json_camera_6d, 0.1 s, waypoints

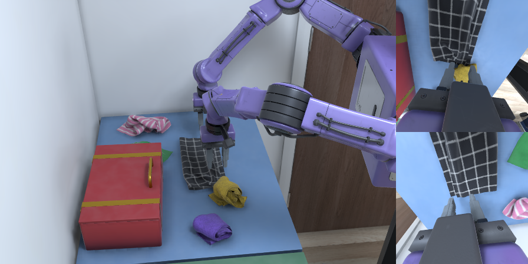R 34 -20 1479, 2 82 57, -100 4 -3, 36. L 57 91 1285, 1 82 57, 99 -8 9, 36. Base. Camera 890, -2 -82 -57
{"right": {"position": [0.034, -0.020, 1.479], "rotation": [0.044, 0.564, -0.825, -0.999, 0.039, -0.027], "gripper": 0.036}, "left": {"position": [0.057, 0.091, 1.285], "rotation": [-0.116, -0.567, 0.815, 0.993, -0.078, 0.087], "gripper": 0.036}, "base": [0.000, 0.000, 0.000]}

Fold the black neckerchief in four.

{"right": {"position": [0.027, -0.021, 1.476], "rotation": [-0.148, 0.569, -0.809, -0.989, -0.064, 0.135], "gripper": 0.036}, "left": {"position": [0.056, 0.091, 1.257], "rotation": [-0.114, -0.559, 0.822, 0.993, -0.074, 0.087], "gripper": 0.039}, "base": [0.000, 0.000, 0.000]}
